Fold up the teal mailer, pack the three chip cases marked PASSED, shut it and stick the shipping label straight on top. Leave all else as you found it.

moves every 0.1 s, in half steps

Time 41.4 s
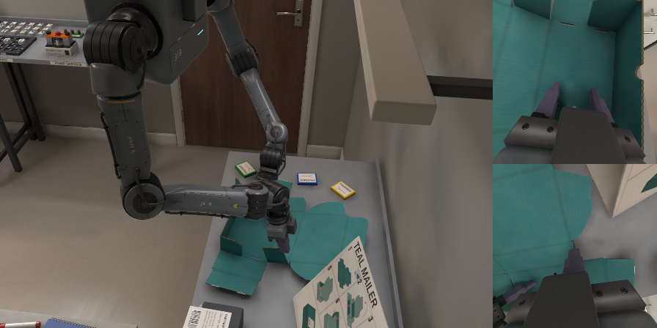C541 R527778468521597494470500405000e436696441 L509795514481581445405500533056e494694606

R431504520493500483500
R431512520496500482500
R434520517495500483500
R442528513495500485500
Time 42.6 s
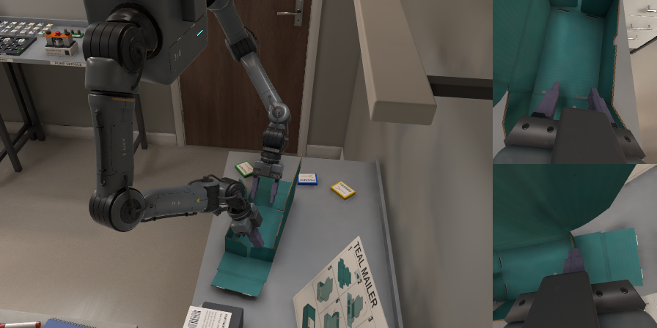C541 R509780474540591488471501404000e428690425 L514787533482582445405500531050e494686624

L563492601492502504500
L581496587485508505500
L597498554483510507500
L598502523483510507500
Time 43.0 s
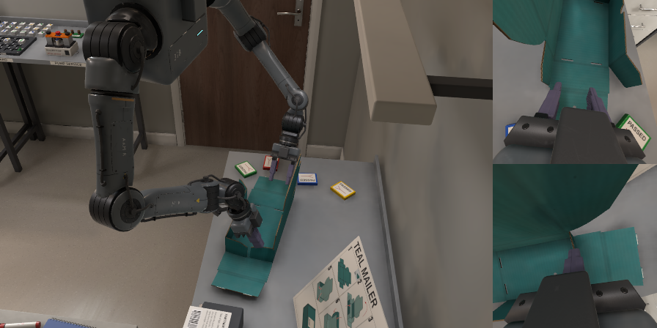C541 R509780474541591488471501404000e428690425 L530785552477576439406500535050e504681626

L574506490485508505500
L544508478492506504500
L517506483
hold
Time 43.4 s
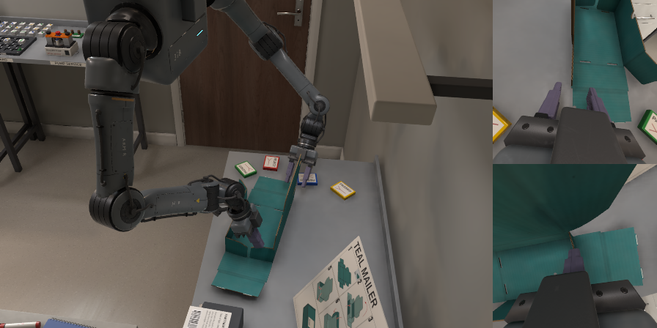C541 R509780474541591488471501404000e428690425 L542786549472570435408500539050e515681613

hold
hold
L502502501
hold
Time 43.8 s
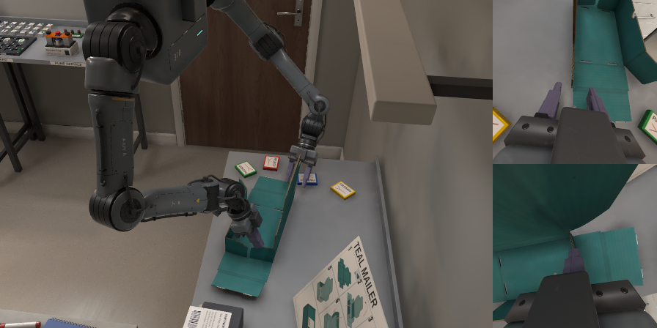C541 R509780474540591488471501404000e428690425 L542786549472571435408500539050e515681613

L498506487500494500480
L496514463498480499500
L492518446498478499472
L487518447501488498500
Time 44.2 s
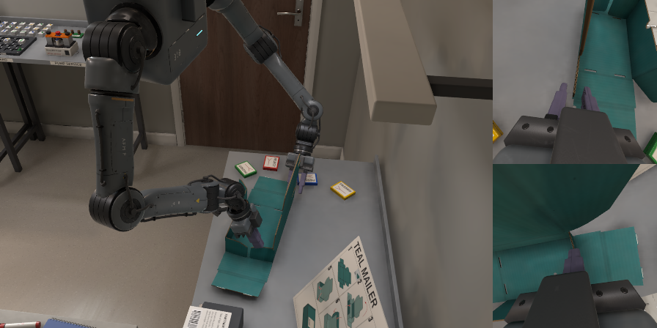C541 R509780474540591488471501404000e428690426 L540789541480570432404500528024e510685613

L491516454
L493512468
R503504497500500500512 L496506482500500500478
hold
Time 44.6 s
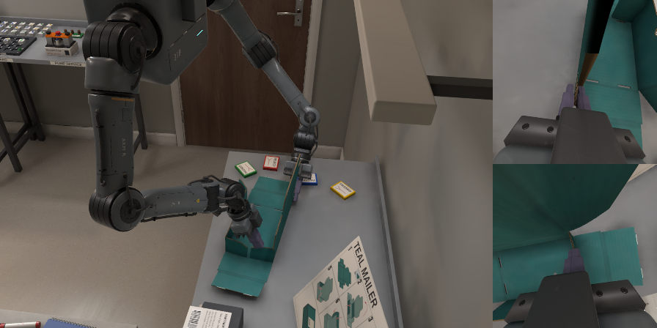C541 R509780474540591488471501404000e428690425 L539791534481571432404500528007e509687608

hold
hold
hold
hold
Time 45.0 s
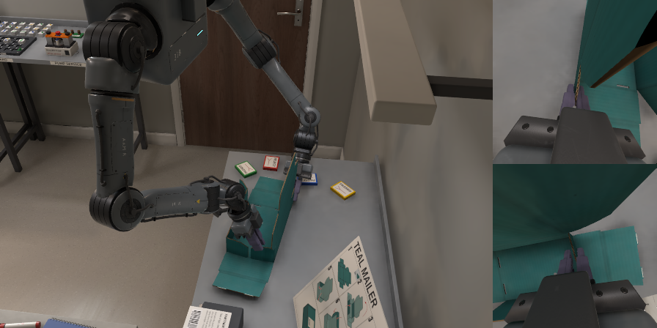C541 R509781473540591488471501404012e428690426 L539791534480571432404500528006e509687608

R500496500
R500490500
R498484493501500503500
R493482478504500506500
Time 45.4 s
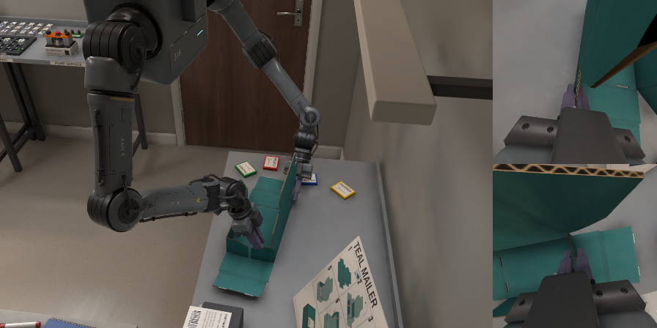C541 R509778473539591489471501404012e427689425 L539791535480571432404500528006e509687608

R483486452510500514488e461484479
R474494425516498521500e452484480
R468500406519496524500e459484485
R460510394520496528500e480486484
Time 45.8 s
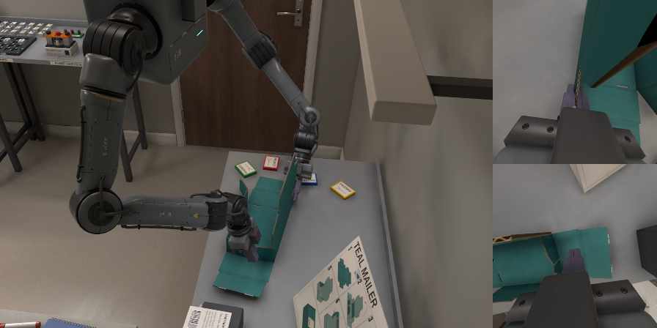C541 R503777456525597501472508404000e418686421 L539791534480571432404500528006e509687608

R460516394520496528500e505488481
R462522399520498528500e523488477
R468536418517498523500
R482560451512498515500
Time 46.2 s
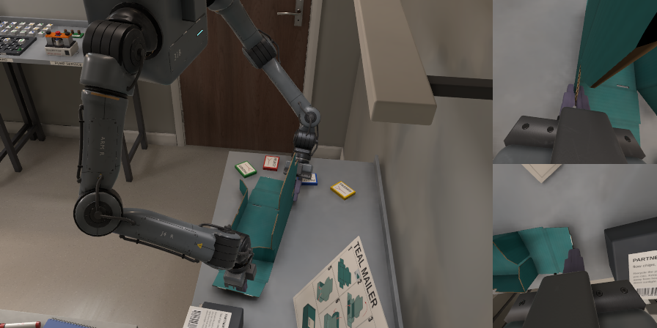C541 R496784436507599514472515405000e421683416 L539791534480571432404500528006e509687608

R491572484505498508500
R499562502
R501542503
R502518501
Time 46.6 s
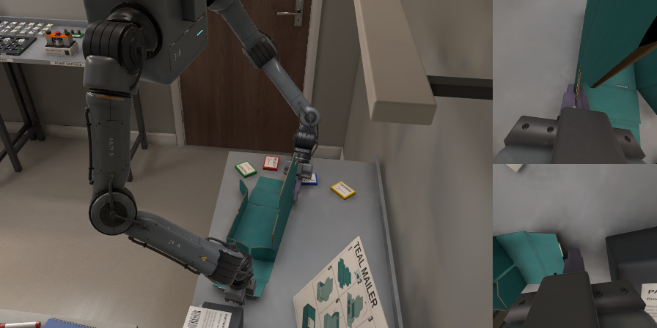C541 R495795435505599516472516405000e427687420 L539791535480571432404500528006e509687608

hold
hold
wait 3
R501500503
hold
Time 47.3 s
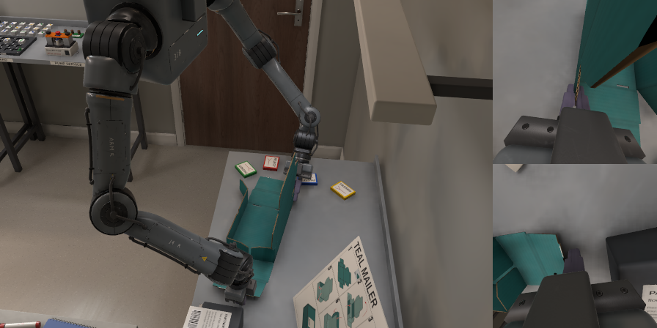C541 R495795436505599515472516405000e427687420 L539791534480571432404500528006e509687608

hold
hold
R508504513
R513506524502500501500
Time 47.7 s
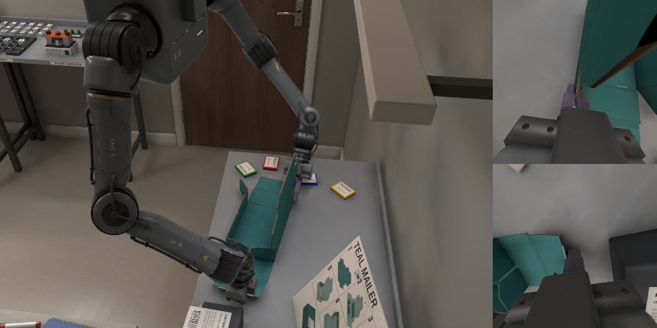C541 R496796437505599515472516405000e428687421 L539791534480571432404500528006e509687608

R513494524512500496500 L500500500
R508478520526502488500
R505468523534504476500
R506462530538508465518
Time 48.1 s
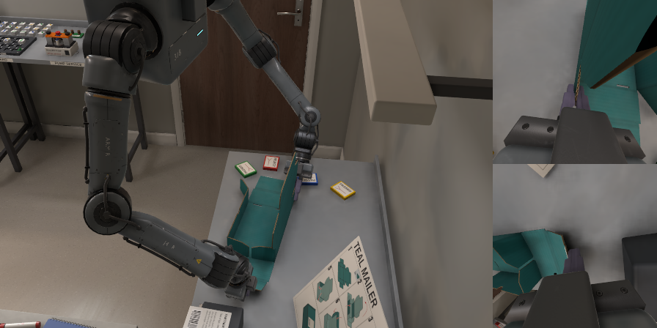C541 R498791442518593534473537411000e425687420 L539791535481571432404500528006e509687609

R508458537536514460500
R510456538529516461538
R510456531517510476500
R508458524505504491540
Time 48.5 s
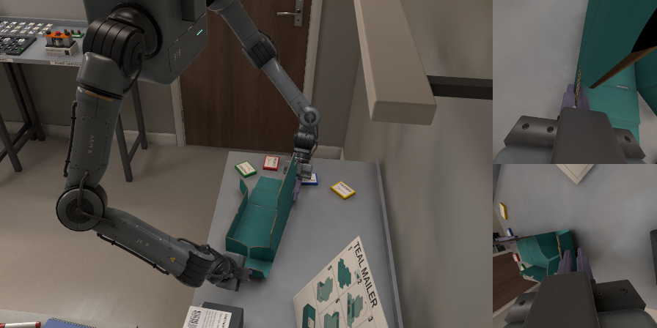C541 R500781449540579546476557421020e411685421 L539791535480571432404500528006e509687608

R512464526501502498540
R510474531500500500540
R511484540500500500534
R512490545501500498530
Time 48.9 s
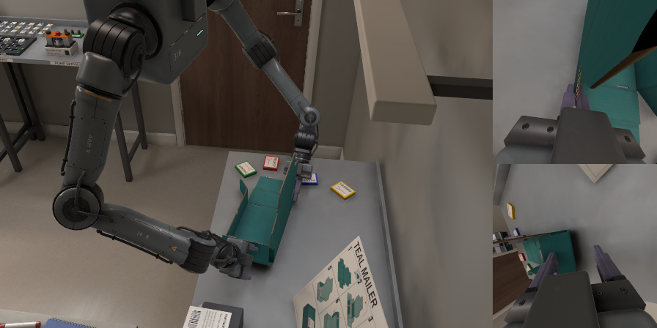C541 R502776456540579546476557421078e409685422 L539791534480571432404500528006e509687608

R513498545503500499500
R512506543504500499500
R513514545504500499500
R514518550503500499492
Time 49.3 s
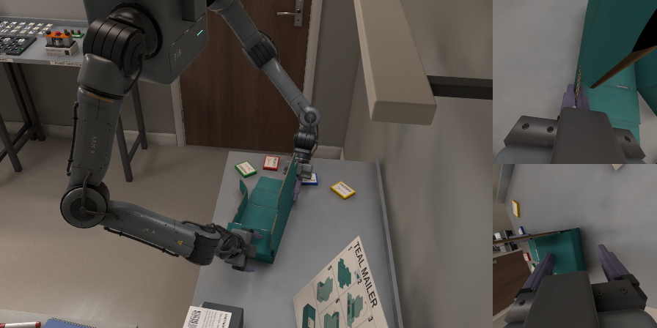C541 R505777466541577548477560423086e410688427 L539791534480571432404500528006e509687608

R516518557
R516516561
R514520550492500504500
R509524533483500505492
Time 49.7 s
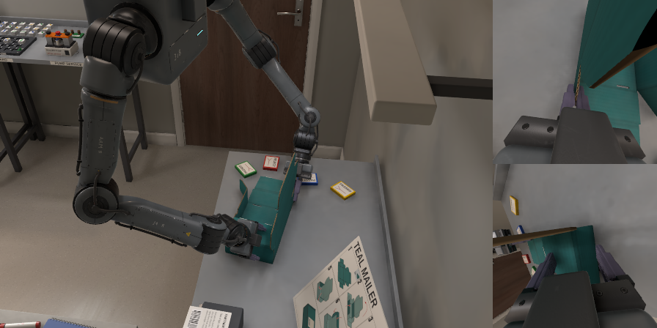C541 R509781478540579546476557421072e414692434 L539791534480571432404500528006e509687608

R506522524473502503500
R506518519466502505492
R502514511460504505500
R501510503457504501492
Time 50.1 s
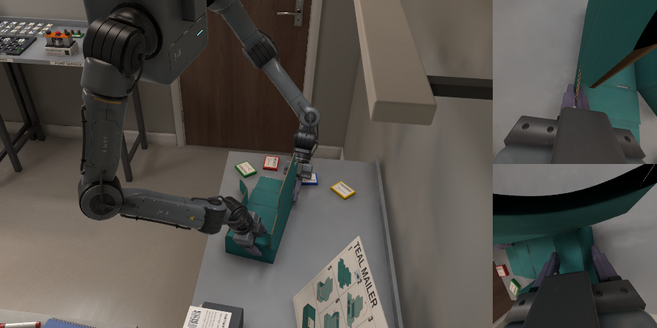C541 R510785480538590522473534410057e414694440 L539791534480571432404500528006e509687608

R498514499458504500500
R501516498461504497492
R498522495463502495500
R498524495466500494492e538508505
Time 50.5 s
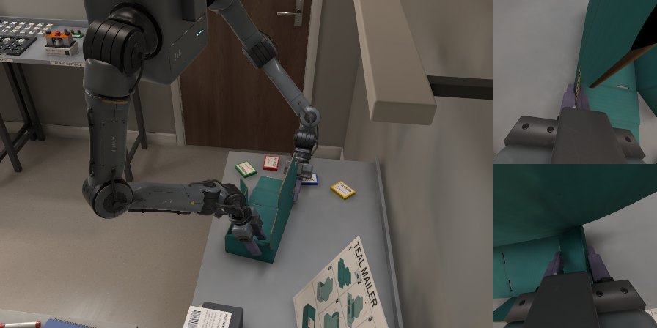C541 R509788479540591494471507404042e417696442 L539791535480571432404500528006e509687608

R495524490471500492500
R496522488478500490492
R494520481484500490500
R494516481490500492492
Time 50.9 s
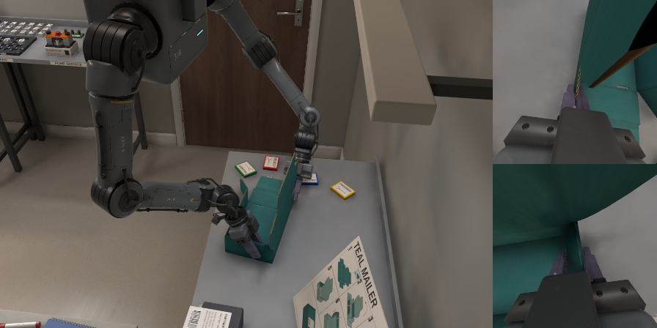C541 R509792477547587482471495404030e422697443 L539791534480571432404500528006e509687608

R494512481493500495500
R497506490496500499492
R498504493
R499502496497500501492
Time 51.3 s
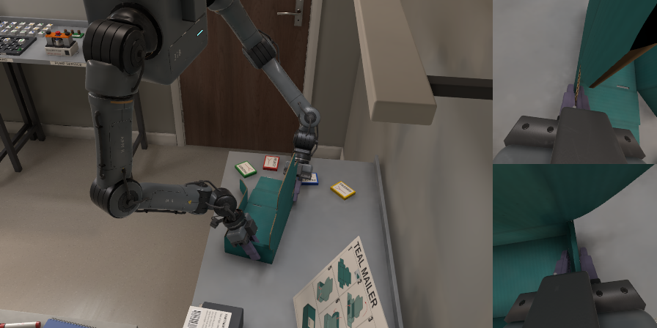C541 R508793475548586481471495404020e422697443 L539791534480571432404500528006e509687608

hold
R501502498496500501492
hold
hold
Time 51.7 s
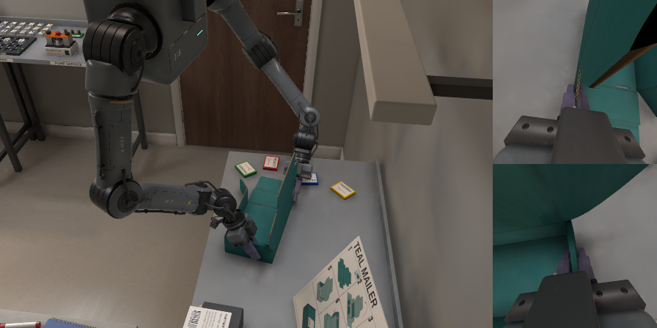C541 R508793475548586481472495404016e422697443 L539791534480571432404500528006e509687608

R501502498496500501493
R501502498496500501493
hold
hold
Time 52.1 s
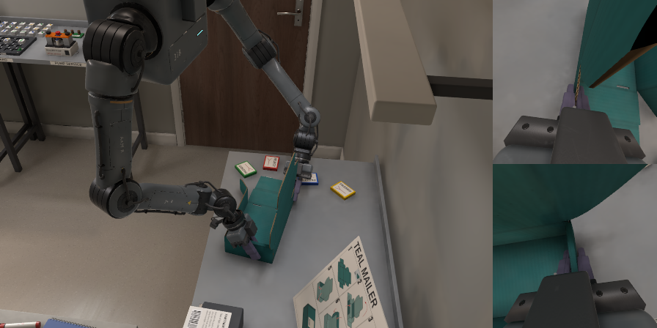C541 R508793475548586481472495404015e422697443 L539791534480571432404500528006e509687608

hold
R500508500
R500514500
R500520500
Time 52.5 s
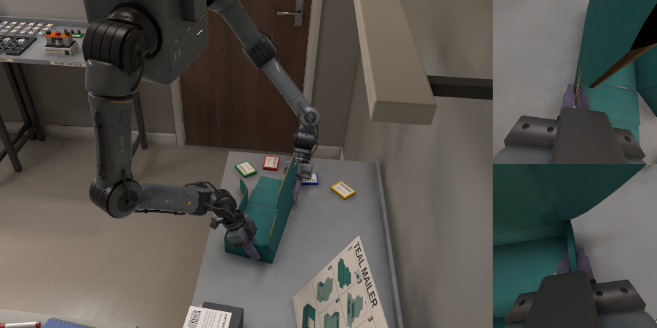C541 R508793475548586482472495404014e422697443 L539791534480571432404500528006e509687608

R500526500496500501492
R500528500495500502500
R500528500
R500528500
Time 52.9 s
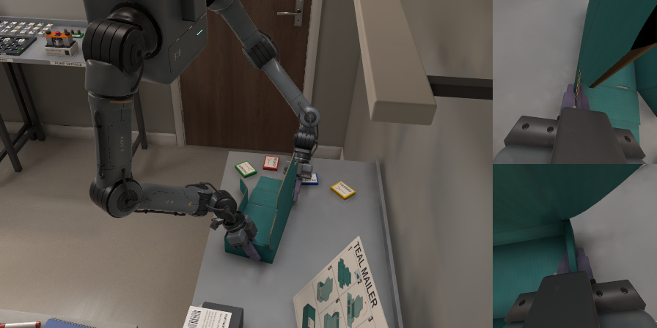C541 R508794475548586483471497404013e422697443 L539791534480571432404500528006e509687608

R500526500494500500510
R500526500491500501506
hold
hold
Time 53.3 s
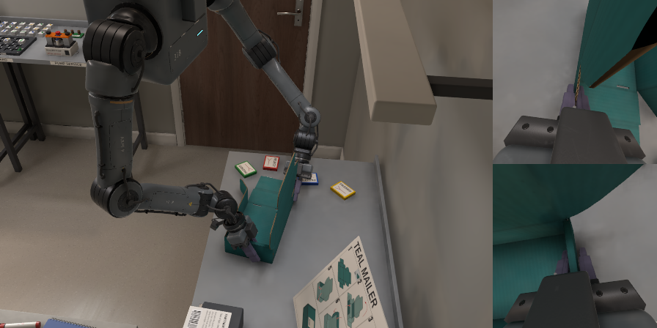C541 R508795475546587482472495404020e422697444 L539791534480571432404500528006e509687608

hold
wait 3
R503518499496502494492
hold
R503518499496502494492
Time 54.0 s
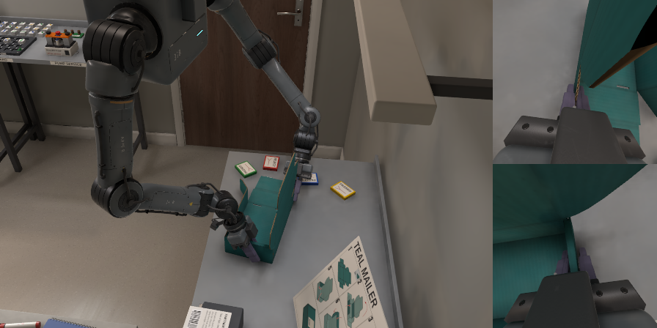C541 R508795475546587482472495404020e423697444 L539791534480571432404500528006e509687608

hold
hold
R503518499493500495493
R503512499493500495493
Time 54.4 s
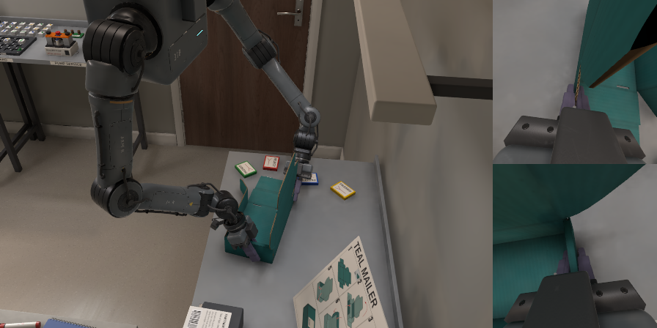C541 R508795475545587482471496404016e422697444 L539791534480571432404500528006e509687608

R503502499
hold
R504508501493498495492
R502514501
